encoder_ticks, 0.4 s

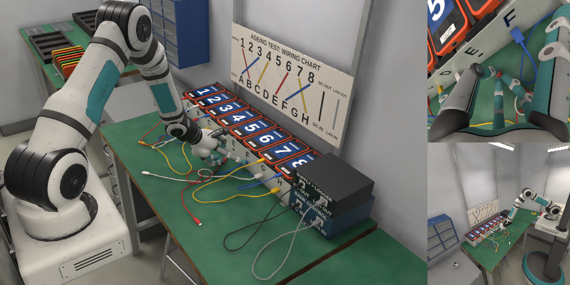R joints -35 51 106 -117 25 -32, 626 288 45, 65 0 -76, -76 -1 -65, 13, tips 0 -15 146, 110 -35 132, 9 10 146, -9 12 146, -111 -36 131. Torso joints 737. Base. Camera 34 -646 861, 43 71 -57, 85 -52 -1
1646,2631,3252,714,2329,1679,13,0,-15,146,110,-35,132,9,10,146,-9,12,146,-111,-36,131,737,0,0,2048

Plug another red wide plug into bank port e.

1651,2648,3246,693,2332,1698,30,0,-24,146,113,-36,129,14,19,146,-14,20,146,-113,-36,129,737,0,0,2048
